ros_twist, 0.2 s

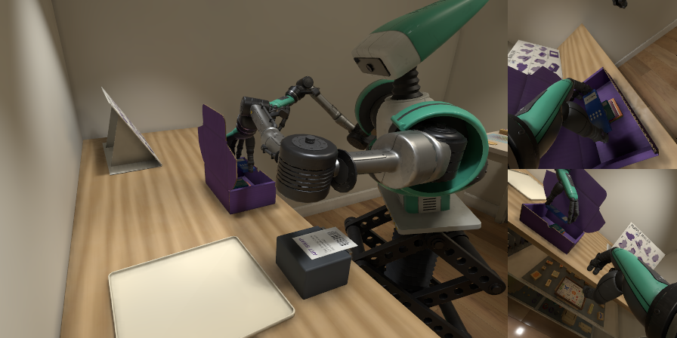R 449 -332 145, 20 21 -96, 73 63 28, 33, tips 15 23 124, 24 71 126, 6 71 125, -9 40 66, -22 39 60. L 513 -23 113, 1 -1 -100, -59 81 -1, 96, tips 15 8 124, 21 -103 125, 4 -103 125, -13 -98 122, -28 -98 105. Base. Camera 332 855 475, 15 -91 -39, -99 -17 1

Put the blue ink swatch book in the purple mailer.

right_twist: {linear: {x: 0.000, y: 0.000, z: 0.000}, angular: {x: 0.00, y: 0.00, z: 0.00}}
right_gripper: {position: 0.032}
right_thumb: {thumb_x: 0.000, thumb_y: 0.000, thumb_z: 0.000}
right_index: {index_x: 0.000, index_y: 0.000, index_z: 0.000}
right_middle: {middle_x: 0.000, middle_y: 0.000, middle_z: 0.000}
right_ring: {ring_x: 0.000, ring_y: 0.000, ring_z: 0.000}
right_little: {little_x: 0.000, little_y: 0.000, little_z: 0.000}
left_twist: {linear: {x: 0.056, y: -0.040, z: -0.110}, angular: {x: 0.00, y: 0.00, z: 0.00}}
left_gripper: {position: 0.081}
left_thumb: {thumb_x: 0.000, thumb_y: 0.000, thumb_z: 0.000}
left_index: {index_x: 0.000, index_y: 0.000, index_z: 0.000}
left_middle: {middle_x: 0.000, middle_y: 0.000, middle_z: 0.000}
left_ring: {ring_x: 0.000, ring_y: 0.000, ring_z: 0.000}
left_little: {little_x: 0.000, little_y: 0.000, little_z: 0.000}
cmd_vel: {linear: {x: 0.000, y: 0.000}, angular: {z: 0.00}}
